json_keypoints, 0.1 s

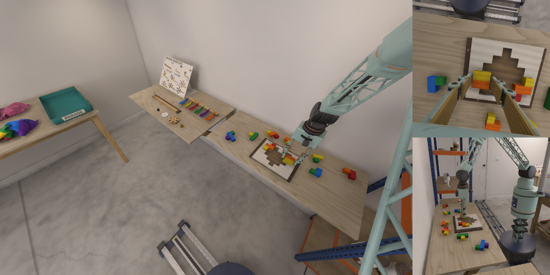R 763 238 59, 0 0 -100, -1 100 0, 62. Base. Camera 37 265 790, 49 47 -74, 69 -72 0
{"arm": {"points": [763.6, 238.5, 178.6, 764.0, 197.4, 58.6, 762.8, 279.5, 58.6]}, "base": [0.0, 0.0, 0.000]}

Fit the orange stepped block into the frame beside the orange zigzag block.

{"arm": {"points": [767.8, 243.9, 199.5, 767.7, 202.8, 79.5, 767.6, 284.9, 79.5]}, "base": [0.2, 0.0, 0.000]}
